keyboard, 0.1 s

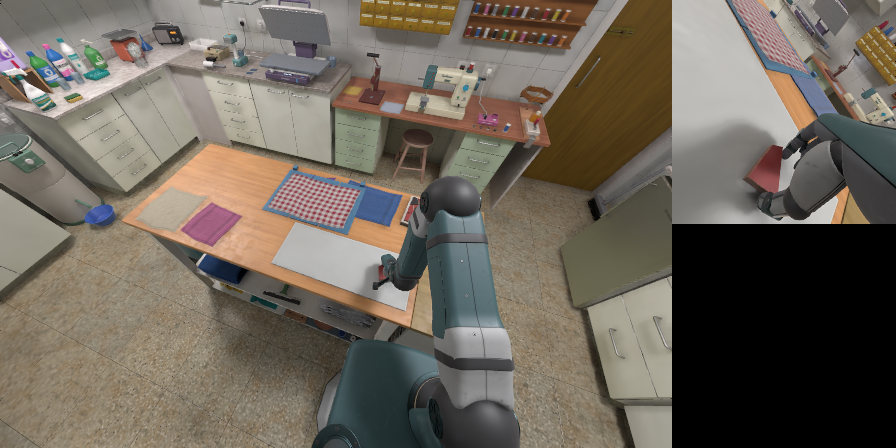R 201 891 425, 7 100 3, -8 -3 100, 33, tips 15 14 124, 15 80 125, 7 44 74. Base. Head 19 53. Camera 914, 0 80 60, 100 0 0

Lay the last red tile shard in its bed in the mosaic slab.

> a3 w1 i2 q6 l4 x1
